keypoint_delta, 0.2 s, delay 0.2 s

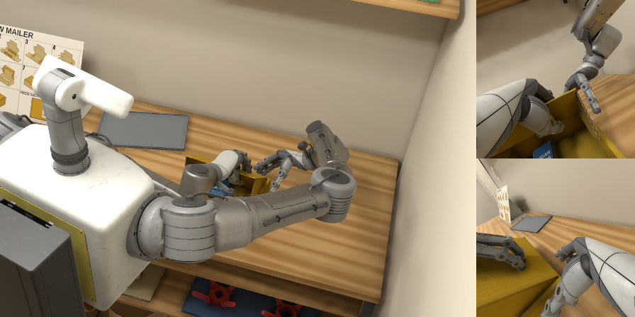R 149 1232 1292, -69 66 -31, -24 20 95, 104, tips 9 -10 133, 25 112 135, 6 113 136, -11 113 131. L 81 1193 1257, 38 86 35, -34 48 -81, 22, tips 16 -35 136, 25 -72 136, 7 -76 136, -11 -75 132. Base. Camera 2111, 4 67 74, 100 -6 0

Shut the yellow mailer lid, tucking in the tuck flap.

R500500500t500500501i500501499m500500500r500499500 L502496501497498499483523465t504481497i497525493m499511499r500510499 B500500500
